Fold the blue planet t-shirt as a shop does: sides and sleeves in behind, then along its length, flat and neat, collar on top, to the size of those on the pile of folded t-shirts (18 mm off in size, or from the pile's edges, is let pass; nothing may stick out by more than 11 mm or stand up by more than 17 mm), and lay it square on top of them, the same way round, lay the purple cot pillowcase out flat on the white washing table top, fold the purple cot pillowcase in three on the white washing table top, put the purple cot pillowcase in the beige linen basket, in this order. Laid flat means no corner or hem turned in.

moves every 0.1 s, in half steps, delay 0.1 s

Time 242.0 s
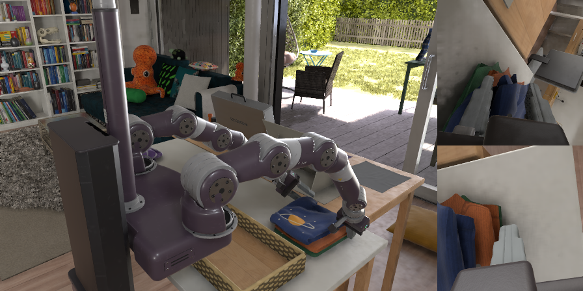C522 R620696515521589540565517426000e566594468 L594684560581554476551416485040e500613544

hold
hold
hold
hold
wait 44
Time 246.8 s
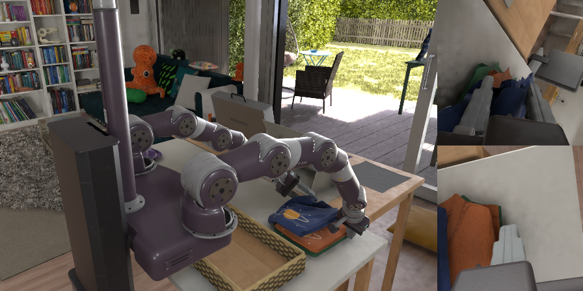C522 R620696515521589540565517426000e566594468 L594684560581554476551416485040e500613544

hold
hold
hold
hold
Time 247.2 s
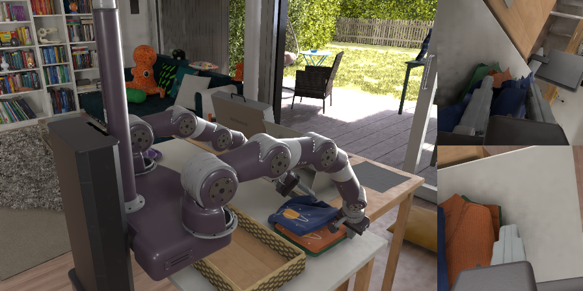C522 R620696515521589540565517426000e566594468 L594684560581554476551416485040e500613544

hold
hold
hold
hold
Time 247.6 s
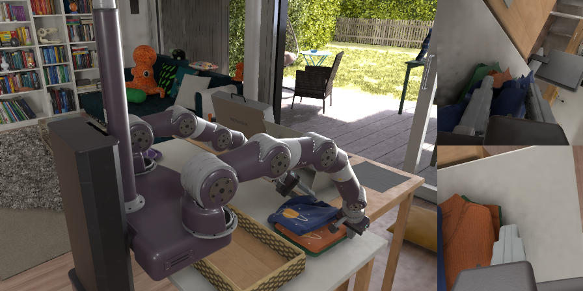C522 R620696515521589540565517426000e566594468 L594684560581554476551416485040e500613544

hold
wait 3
L489490498
L480484502498500499503
R496498500 L467478508
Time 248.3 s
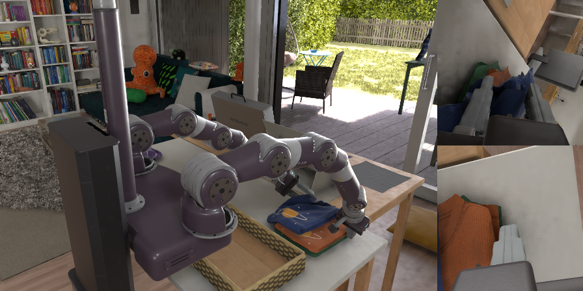C522 R620696515521589540565517426000e566594468 L593683560581553476551415485040e500611544

L456472510500500500503
L449466513
L447462514
L448464512
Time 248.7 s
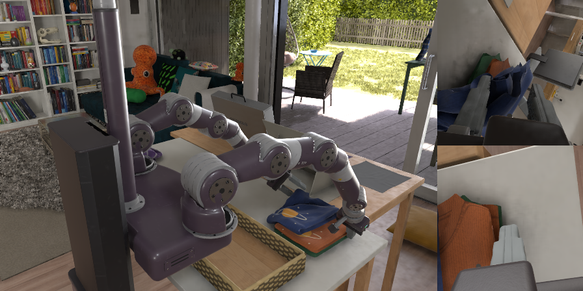C522 R620696515521589540565517426000e566594468 L584677563582553477551415485046e496601546

L454470509500502500503
L464476508
L474482507
L485490505e498488511
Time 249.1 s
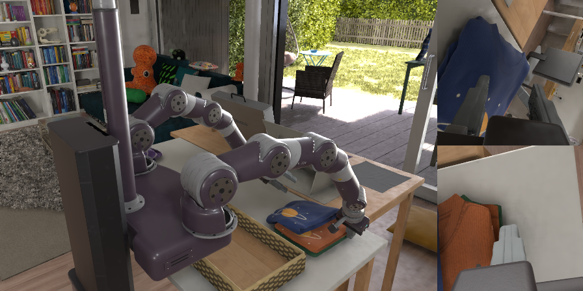C522 R620696515521589540565517426000e566595468 L575672565581553477551415485049e491592548

Le505496508
hold
hold
R501482491500500500510 L493488496500500500504
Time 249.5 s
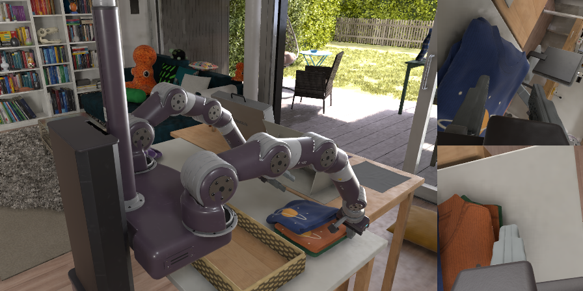C522 R620696515521589540566517427000e566595468 L574671566581553476551415485049e491590549

R506464483500500500519 L487480494500500500510
R509448478 L481470493
R509440475500498500505 L478466491500502500500
R504444479497492498500 L482468491506512501500
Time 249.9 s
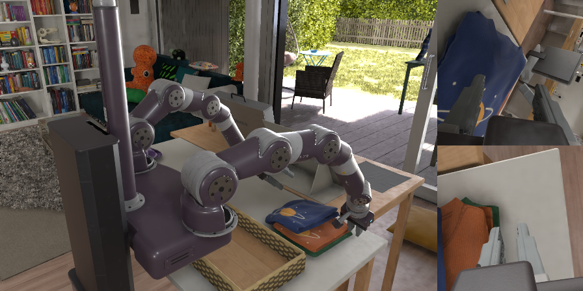C522 R622688512521589540566517427024e566588466 L571666565581553476551415485059e490585549

R494456487493484496504 L488476490515522502504
R491462492492478495500 L490478489520526503500
R493460493492476495505 L490478489521528504500
R491460492493476496500 L489478488521528504500
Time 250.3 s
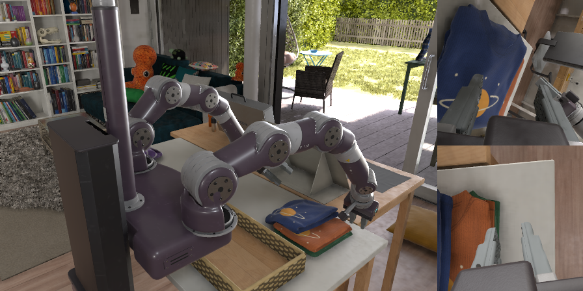C522 R622678509519590538575512435033e566579464 L569661563576558471549419467063e488579548

R491462492493478496504 L489480488520528506504
R491466492492478495500 L490480489518528504500
R492466495492476495504 L490482489520528503500
R489466495492476495500 L489482491521528504500
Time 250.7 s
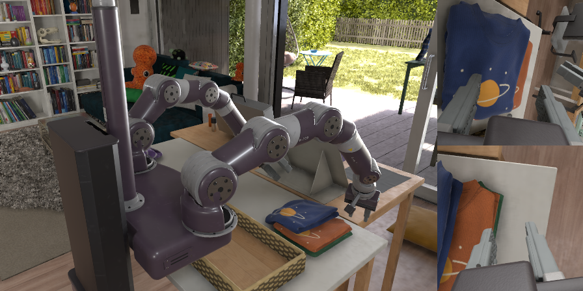C522 R620670508516592536586505449041e565572463 L567657560567565465542428445067e489574548

R489468495492478495504 L489482491521528504504
R490468496493478496500 L489482491521528504500
R489470495493478496505 L489484491520528506500
R488470497492476495500 L491484492518526504500
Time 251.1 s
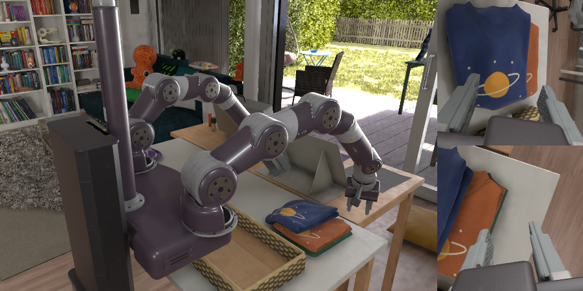C522 R618663507513593534594498467050e562565463 L564654558556574463528441424071e489568546

R487472499492476495504 L491484492520526503504
R488472500492478495500 L491486492521528504500
R486474500493478496504 L492486495521528504500
R486474500493478496500 L492486495521528504500
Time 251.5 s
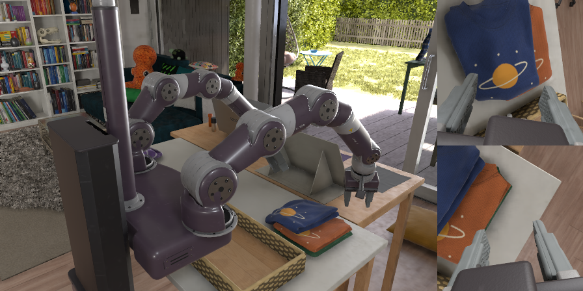C522 R616658507512595530598493482058e561561463 L563651557548580465514453413075e490566544

R485476502492476495505 L492488495518528504504
R483476504492476495500 L492490495518528504500
R483480504492478495504 L493490496521526504500
R481480504493478496500 L493488496521526504500
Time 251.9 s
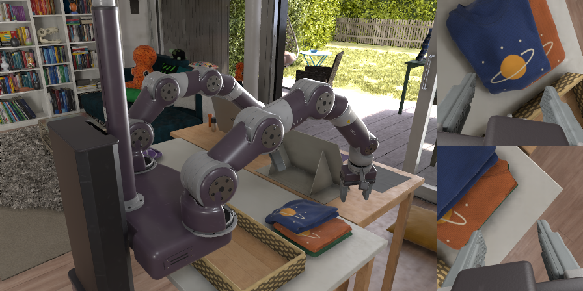C522 R613653507510596527599489501067e558557464 L562649556538587468496467406079e491563541

R480480506493478496504 L493488496521528504504
R479482508492478495500 L493490496521528504500
R478484510492476495505 L493492496521526504500
R475486513492476495500 L494492499521526504500
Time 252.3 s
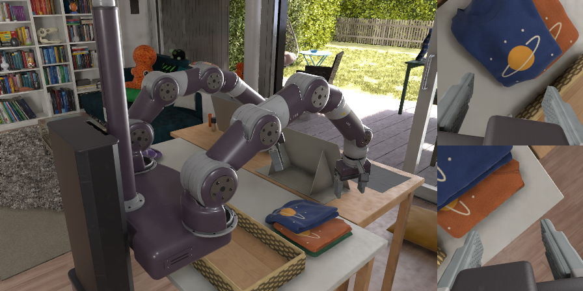C522 R609649509510597523597486519076e555554465 L561647555530593476477483404083e492560538

R475486513493478496504 L497492498521528504504
R474486515493478496500 L497492498520528506500
R472488515492478495504 L497492498520526503500
R469490519492476495500 L497494498520526503500
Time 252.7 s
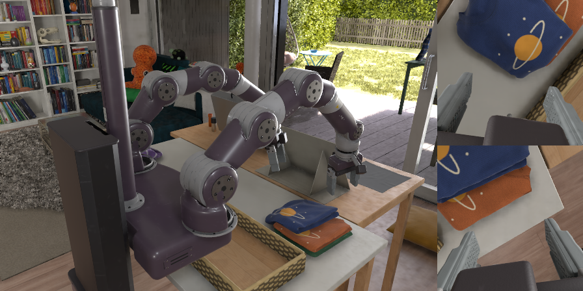C522 R604646512510598519592484537084e552551467 L560646555522596486457497410087e494558534

R468490520494476494505 L497494498521528504504
R467492522494478494500 L498494499521528504500
R465494523492478495503 L500496500521526504500
R467494522493480496500 L500498500518524504500
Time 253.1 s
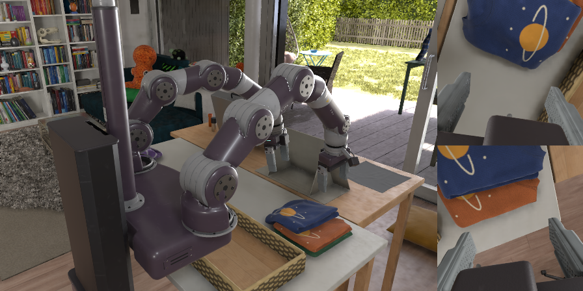C522 R597645517511598515583482553092e547549471 L560645555518598497439509421091e494556531

R470496521495482497500 L498498499517522503500
R475496517495486497500 L498498499513518501500
R480496513497490498500 L498498499509512501500
R489498507498494499500 L498498499
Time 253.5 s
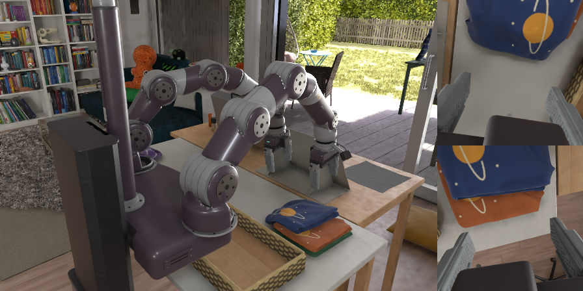C522 R591644521512598512575483564092e543548474 L561645555516598506428516433091e495556528

L498498499502502501500
hold
hold
R497498498 B501500500
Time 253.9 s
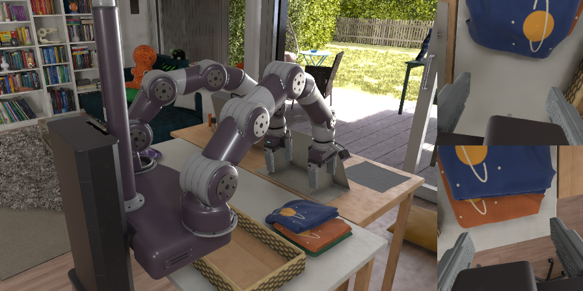C522 R591645522512599512574483565092e543548475 L561645555516599507426516434091e495556527

B508500500
B520500501
B529500501
B528500501
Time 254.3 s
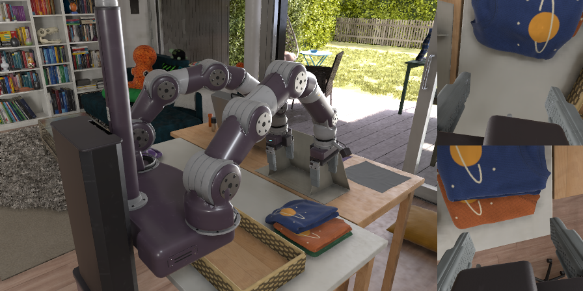C522 R594644525513598512573482565092e546549477 L564644558516598507426517434091e499556530

B517500500
hold
hold
hold
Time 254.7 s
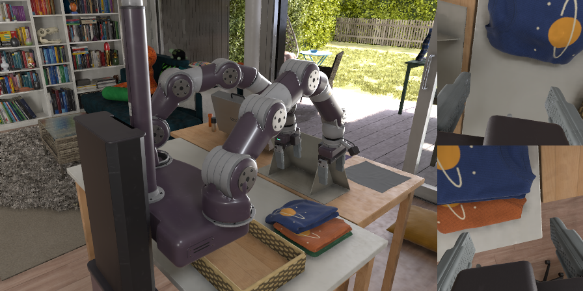C522 R600645530512599512574483566092e552548482 L571645564516599506426516434091e504555535

hold
hold
hold
hold
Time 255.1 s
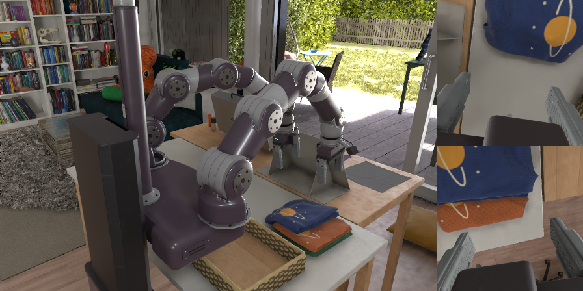C522 R600645530512599512574483566092e552549482 L570645563515599506426516434091e505556535

hold
hold
R498500496
R506508487501500503500 L503506495498500499500
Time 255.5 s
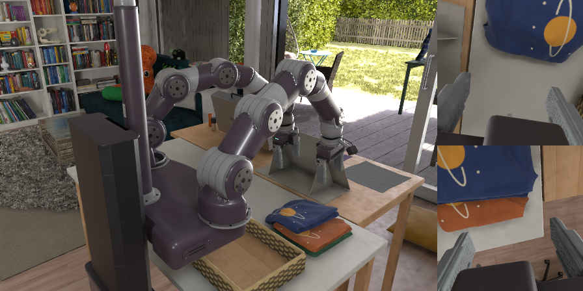C522 R599644529512598512574483566092e552548482 L569644563516598507426516434091e504556535

R513516472503500507500 L508512486495502497500
R517524454505500510500 L511518474492502497500
R519532439506502513500 L512522465490502496500
R521542433505502515500 L516528463487502494500
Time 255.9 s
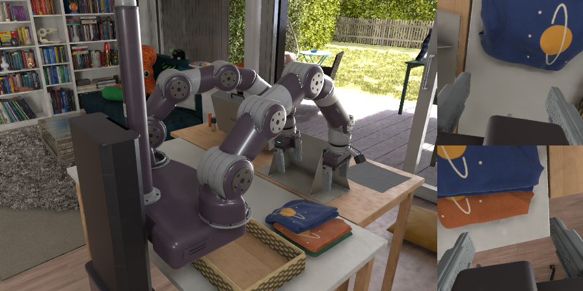C522 R603649522506599515575486565092e555549479 L572648559517598502426515434091e506557535

R523548434507502516500 L517534461485504493500
R520554442508502517500 L520536461485504493500
R516556448508502517500 L522538462485502493500
R510556457507502516500 L522538462485502493500
